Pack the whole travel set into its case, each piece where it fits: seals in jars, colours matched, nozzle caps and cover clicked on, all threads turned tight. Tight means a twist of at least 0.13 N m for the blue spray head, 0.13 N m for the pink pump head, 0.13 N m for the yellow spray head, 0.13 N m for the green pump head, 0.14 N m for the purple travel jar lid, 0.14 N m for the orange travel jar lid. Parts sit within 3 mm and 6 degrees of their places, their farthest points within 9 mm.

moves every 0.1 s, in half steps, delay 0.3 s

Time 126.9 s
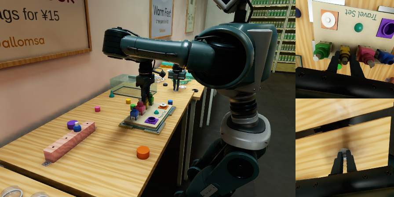C522 R553609563500600500593500462010e623529562 L500592476501600500445501416027e478516407

L503504501501612497500
L503504501501612497500
L503504501501610497500
L503504501499610498500
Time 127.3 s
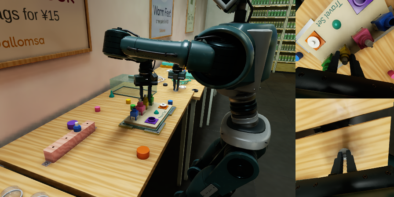C522 R553609563500600500593500462010e623528562 L500592476500600500401500485027e477517407

L503504501499610498500
L503504501499610498500
L503504501499610498500
L502504499499612498500e500502500
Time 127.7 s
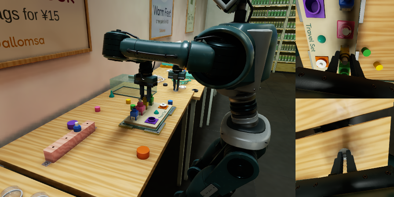C522 R553609563500600500593500462010e623528562 L500592476501600501423500564027e477519406

L502504499499610498500
L502504499499610498500
L502504499500610500500
L502504499500610500500
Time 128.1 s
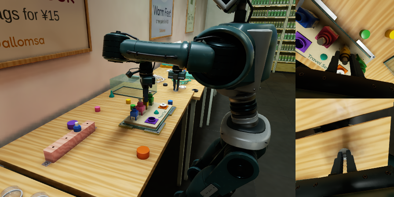C522 R553609563500600500593500462010e623529562 L500592476501600501495499600027e477520406

L502504499498610501500
L502504499498610501500
L500504500498610501500
L500504500499602498500e500498500
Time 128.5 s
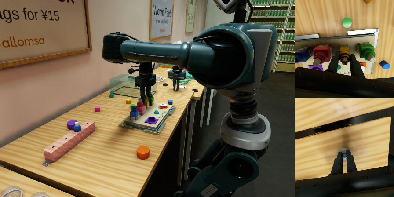C522 R553609563500600500593500462010e623529562 L500592476501600502571498570027e477521406

L500504500500562500500
L500504500500522500500
hold
hold
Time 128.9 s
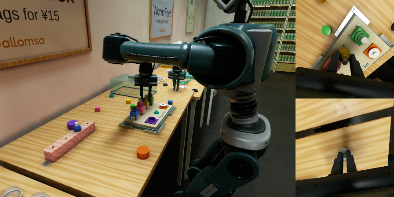C522 R553609563500600500593500462010e623529562 L500592476502600501600498496027e477521406

L500502500498500501510
L500500500498492501508
L500500500501460502500
L500498500501424502500
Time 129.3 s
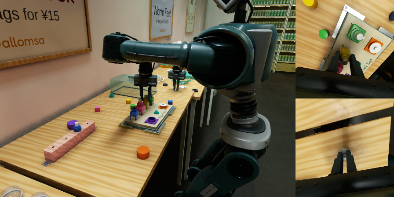C522 R553609563500600500593500462010e623529562 L500592476502600501599498486027e477521406

L500500500500408500500
L501500502500406500500
L500500500500406500500e501492502
L500500500500406500500
